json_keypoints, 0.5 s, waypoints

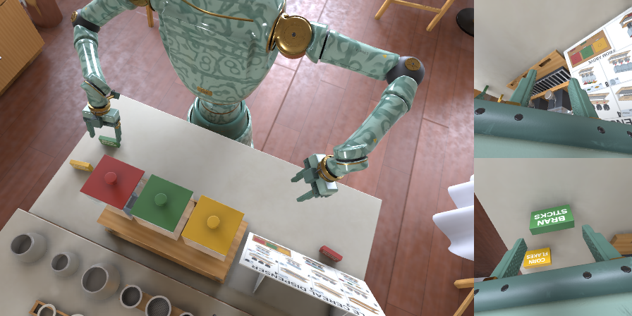R 411 -279 69, 33 6 -94, -21 98 -1, 87. L 396 418 258, 23 -34 -91, 82 57 0, 50. Base. Camera 793 318 1153, -42 -10 -90, -38 92 7
{"right": {"points": [371.0, -286.6, 182.1, 422.4, -331.2, 69.6, 399.6, -226.3, 68.8]}, "left": {"points": [368.2, 458.6, 367.8, 424.9, 437.8, 258.3, 367.0, 397.8, 258.6]}, "base": [0.0, 0.0, 0.000]}

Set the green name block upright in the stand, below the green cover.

{"right": {"points": [368.8, -285.1, 147.7, 419.0, -330.9, 35.2, 398.7, -225.5, 34.4]}, "left": {"points": [368.4, 458.6, 367.8, 425.0, 437.8, 258.3, 367.1, 397.8, 258.5]}, "base": [0.0, -0.2, 0.000]}
